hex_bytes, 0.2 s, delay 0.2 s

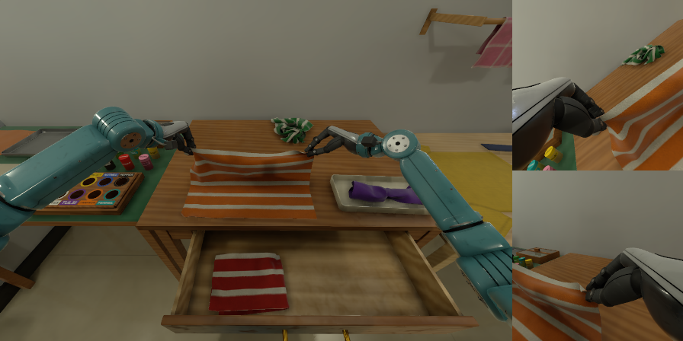R 167 346 472, -75 66 6, -13 -24 96, 0, tips 15 39 126, 22 50 126, 6 51 125. L -199 345 475, 22 95 24, -14 27 -95, 0, tips 11 -42 124, 21 -48 125, 4 -51 127. Base. Head 0 42. Camera 1309, 0 67 74, 100 0 0

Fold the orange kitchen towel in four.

7F37008467DB7E17DDFFF8008008008008008008008008008198FC83284D80F806FED800800800800800800800800800800800800800800
